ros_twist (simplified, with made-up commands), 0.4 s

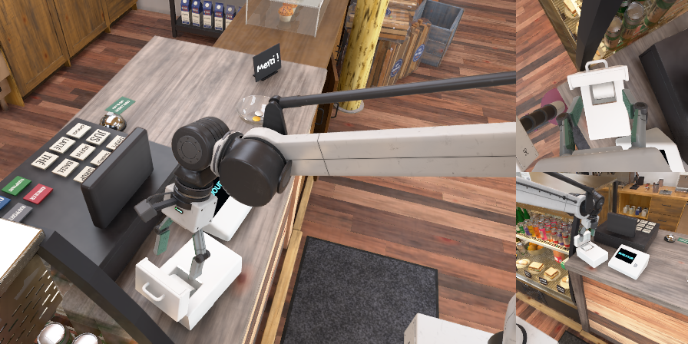R 646 -44 140, 12 32 -94, 94 -35 0, 75. Camera 415 350 820, 16 -69 -70, -96 -27 5

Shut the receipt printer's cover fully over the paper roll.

twist: {linear: {x: 0.029, y: 0.084, z: 0.051}, angular: {x: 0.47, y: -0.18, z: 0.00}}
gripper: {position: 0.075}
